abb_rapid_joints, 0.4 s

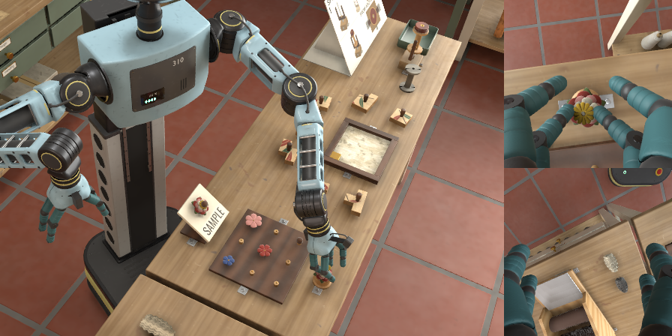R joints 34 87 -8 119 -79 114 123, 353 -386 327, 0 0 -100, 0 100 0, 112, tips 19 -66 131, 19 66 131, -19 66 131, -19 -66 131. L joints 81 14 -104 51 -111 59 -24, 680 150 79, 41 14 -90, 31 -95 0, 41, tips 19 28 131, 19 -29 131, -19 -22 135, -19 13 132. Torso joints 750. Base. Camera 1248 -692 1508, -50 46 -74, 61 79 8
T_ROB_R: MoveAbsJ [34.1,87.0,-7.6,119.0,-78.8,114.2,122.6], vmax, fine, tool0;
T_ROB_R: g_MoveTo 111.7;
T_ROB_R: Set_thumb [18.6,-65.8,131.2];
T_ROB_R: Set_index [18.6,65.7,131.2];
T_ROB_R: Set_middle [-18.6,65.7,131.2];
T_ROB_R: Set_ring [-18.6,-65.7,131.2];
T_ROB_L: MoveAbsJ [81.4,13.7,-104.3,50.5,-110.8,59.1,-24.0], vmax, fine, tool0;
T_ROB_L: g_MoveTo 40.8;
T_ROB_L: Set_thumb [18.6,28.4,131.3];
T_ROB_L: Set_index [18.6,-28.6,131.0];
T_ROB_L: Set_middle [-18.6,-22.4,135.1];
T_ROB_L: Set_ring [-18.6,13.1,132.3];
Set_torso [750.3];
Set_base [0.0,0.0,0.0];

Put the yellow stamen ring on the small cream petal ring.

T_ROB_R: MoveAbsJ [34.1,87.0,-7.7,119.0,-78.8,114.2,122.5], vmax, fine, tool0;
T_ROB_L: MoveAbsJ [81.0,13.1,-104.5,50.0,-111.3,58.7,-23.6], vmax, fine, tool0;
T_ROB_L: Set_thumb [18.6,28.7,131.2];
T_ROB_L: Set_index [18.6,-28.8,130.9];
T_ROB_L: Set_middle [-19.6,-13.9,133.3];
T_ROB_L: Set_ring [-18.6,6.7,130.0];
